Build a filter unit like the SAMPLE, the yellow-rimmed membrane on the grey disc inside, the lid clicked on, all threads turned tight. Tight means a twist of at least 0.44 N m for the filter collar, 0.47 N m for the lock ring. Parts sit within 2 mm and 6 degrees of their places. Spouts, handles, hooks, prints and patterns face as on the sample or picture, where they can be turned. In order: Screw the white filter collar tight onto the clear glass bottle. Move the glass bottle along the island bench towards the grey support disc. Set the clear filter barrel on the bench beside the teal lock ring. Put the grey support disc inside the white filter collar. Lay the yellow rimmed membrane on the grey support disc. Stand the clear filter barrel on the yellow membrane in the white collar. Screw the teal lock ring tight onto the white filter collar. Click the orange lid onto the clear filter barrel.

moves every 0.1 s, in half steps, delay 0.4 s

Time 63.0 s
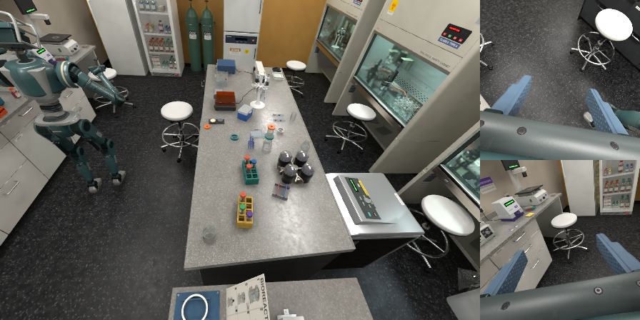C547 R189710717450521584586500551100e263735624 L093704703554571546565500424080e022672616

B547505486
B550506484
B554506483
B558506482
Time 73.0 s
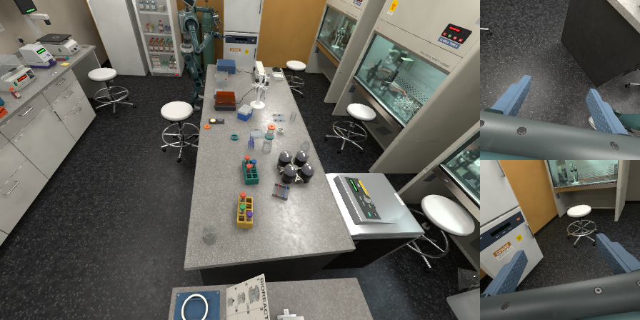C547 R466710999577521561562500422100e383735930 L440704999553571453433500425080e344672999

B556522464
B559522462
B560522462
B563524460
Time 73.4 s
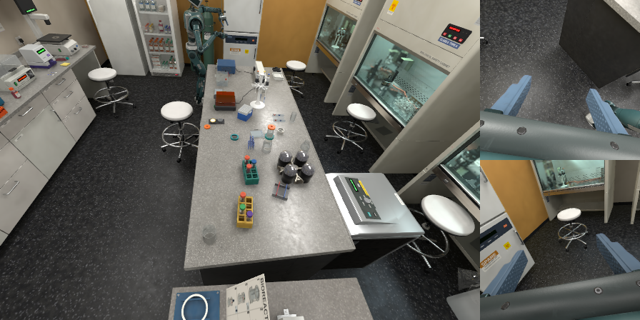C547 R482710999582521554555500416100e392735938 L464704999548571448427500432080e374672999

B565525459
B566525458
B568525457
B569525456
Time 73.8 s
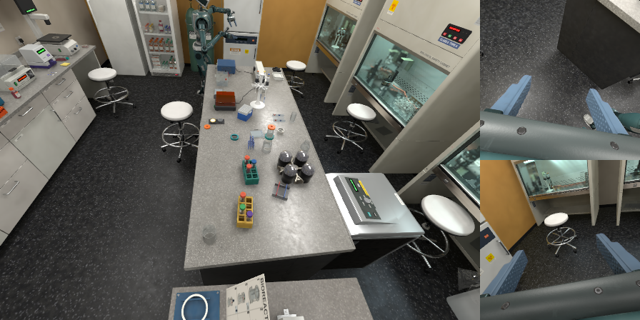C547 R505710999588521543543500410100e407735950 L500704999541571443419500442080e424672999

B569526456
B569526456
B570526455
B570526456
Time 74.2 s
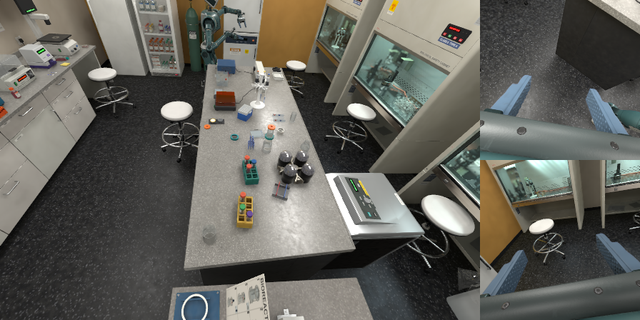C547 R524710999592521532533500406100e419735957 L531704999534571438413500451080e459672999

B569526457
B568525457
B567525457
B565524458
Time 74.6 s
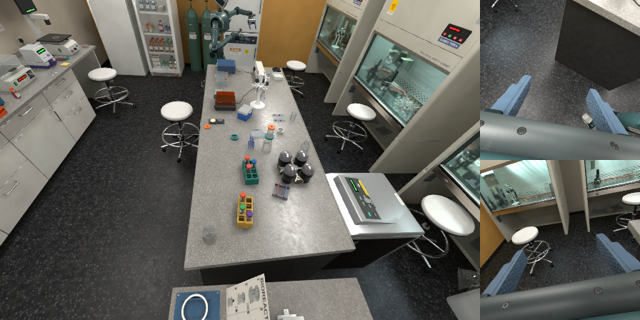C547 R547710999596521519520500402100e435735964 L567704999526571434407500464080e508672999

B564524459
B562523461
B559523462
B557522464
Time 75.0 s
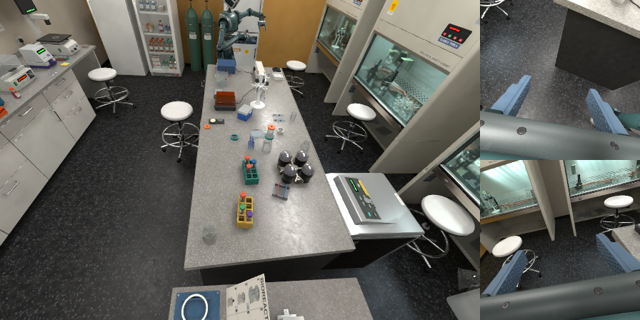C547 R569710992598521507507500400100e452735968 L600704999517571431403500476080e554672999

B555521465
B551519467
B548518469
B545518471
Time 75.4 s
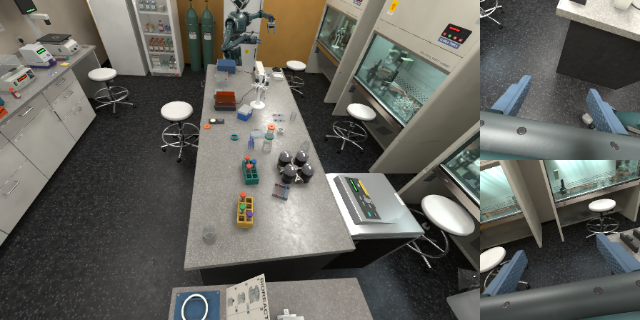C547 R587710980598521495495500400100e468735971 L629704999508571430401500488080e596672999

B541517474
B538515476
B534513478
B530512481
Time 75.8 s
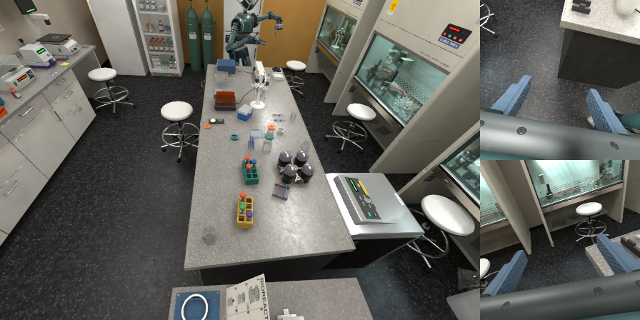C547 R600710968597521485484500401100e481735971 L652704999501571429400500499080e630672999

B525510484
B521509486
B517507489
B513505492
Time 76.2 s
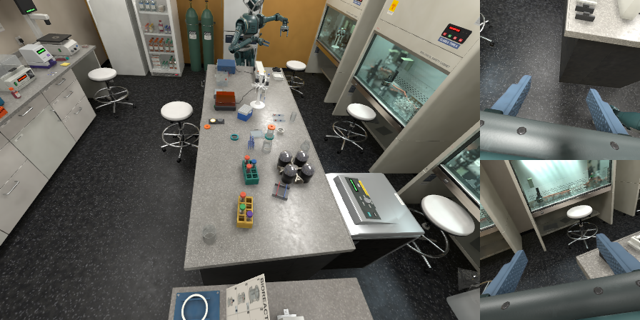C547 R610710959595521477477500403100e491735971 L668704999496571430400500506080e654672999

B509503495
B504502497
hold
hold
